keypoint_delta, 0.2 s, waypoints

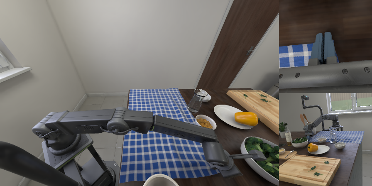R 365 469 138, 68 73 6, 10 0 -100, 3. Camera 492, 0 59 81, 100 0 0

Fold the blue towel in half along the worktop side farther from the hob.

R496494501499502497498502506
